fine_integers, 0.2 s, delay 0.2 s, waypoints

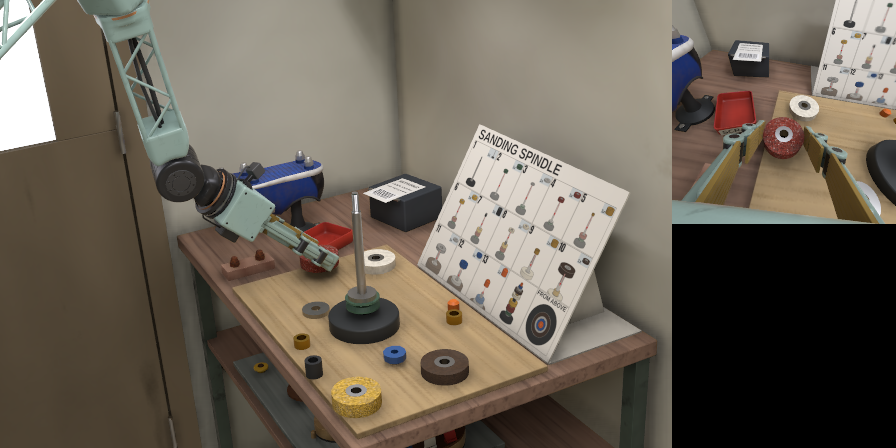R 853 518 58, 74 3 -68, 4 -100 0, 74. Camera 225 -1036 858, 36 84 -41, 90 -43 -8
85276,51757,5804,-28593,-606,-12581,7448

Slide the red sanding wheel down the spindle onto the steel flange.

84377,48067,13744,-28699,-462,-12511,6912
